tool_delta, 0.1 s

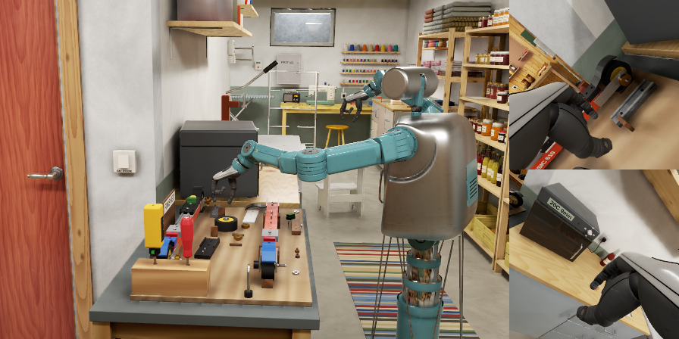R 430 277 2427, -17 98 6, -94 -18 30, 21, tips 15 22 125, 15 72 126, 6 44 74. L -113 523 1904, -8 100 2, 98 8 -20, 25, tips 15 -19 124, 15 -74 126, 6 -43 74. Base. Camera 1495, 0 21 98, 100 -1 0

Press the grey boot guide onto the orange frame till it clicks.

R500500500500500500501t500500500i500500500m500500500 L534478507501499491499t500500500i500500500m500500500 B500500500
